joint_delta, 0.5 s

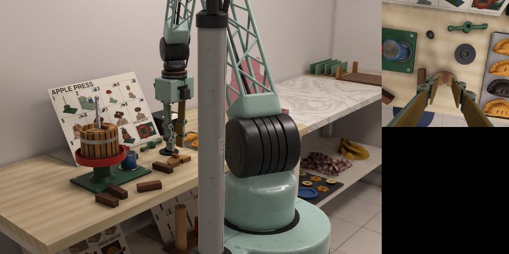R joints 23 33 119 1 28 -29, 626 -252 80, 0 1 -100, 8 -100 -1, 38. Torso joints 64. Base. Camera -640 832 683, 70 -64 -31, -68 -73 -1

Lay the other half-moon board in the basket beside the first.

R497505505489484512500 B500500500
